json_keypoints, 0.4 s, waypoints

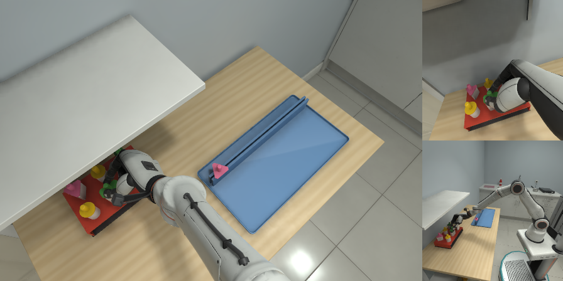R 831 -148 137, 51 53 -68, 71 -71 -2, 2, tips 22 48 177, 23 80 179, 9 63 92, -14 60 81, -31 59 74. Base. Camera 464 -120 839, 26 -37 -89, -84 -55 -2
{"arm": {"points": [770.8, -211.1, 218.9, 823.6, -140.2, 137.0, 839.3, -155.8, 136.6], "thumb": [21.9, 48.1, 176.5], "index": [22.7, 79.7, 178.5], "middle": [9.4, 63.3, 91.7], "ring": [-14.3, 60.0, 81.3], "little": [-30.8, 58.6, 73.6]}, "base": [0.0, 0.0, 0.000]}

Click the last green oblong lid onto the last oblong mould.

{"arm": {"points": [770.2, -211.1, 200.9, 823.9, -141.2, 118.9, 838.1, -155.3, 118.6], "thumb": [23.1, 55.4, 174.5], "index": [23.6, 72.7, 176.3], "middle": [9.4, 62.8, 92.1], "ring": [-14.5, 60.3, 81.0], "little": [-30.3, 58.6, 73.5]}, "base": [0.0, -0.1, 0.000]}
